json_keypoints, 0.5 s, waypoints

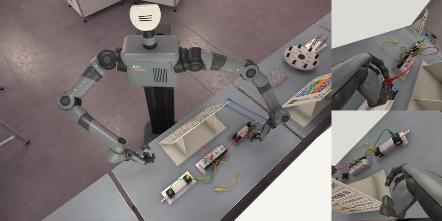R 424 3 146, -73 63 -27, 60 40 -69, 12, tips 17 27 108, 26 66 109, 6 44 75, -13 40 66. L 276 561 96, -18 -85 -50, -95 1 32, 0, tips 16 -34 107, 25 -55 109, 6 -46 63, -14 -43 56. Base. Camera 893 156 1314, -53 -7 -84, -6 100 -4
{"right": {"points": [511.6, -72.9, 178.7, 414.6, -3.7, 157.2, 433.8, 9.0, 135.2], "thumb": [16.9, 26.9, 107.6], "index": [25.7, 66.4, 109.4], "middle": [5.6, 44.1, 74.9], "ring": [-13.1, 40.3, 66.2]}, "left": {"points": [297.8, 662.8, 155.6, 266.8, 560.9, 99.4, 285.8, 560.6, 92.9], "thumb": [16.0, -34.1, 107.1], "index": [24.6, -54.9, 109.4], "middle": [5.6, -45.6, 62.7], "ring": [-13.6, -42.8, 55.9]}, "base": [0.0, 0.0, 0.000]}

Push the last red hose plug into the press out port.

{"right": {"points": [511.7, -72.6, 178.5, 414.6, -3.7, 157.2, 433.8, 9.2, 135.1], "thumb": [16.8, 26.9, 107.6], "index": [25.4, 66.4, 109.4], "middle": [5.6, 44.1, 75.0], "ring": [-13.3, 40.6, 66.0]}, "left": {"points": [297.7, 654.5, 151.5, 265.0, 551.8, 97.9, 284.0, 551.0, 91.6], "thumb": [19.6, -40.9, 104.8], "index": [23.6, -45.4, 102.4], "middle": [5.6, -45.5, 62.5], "ring": [-13.4, -42.9, 56.5]}}
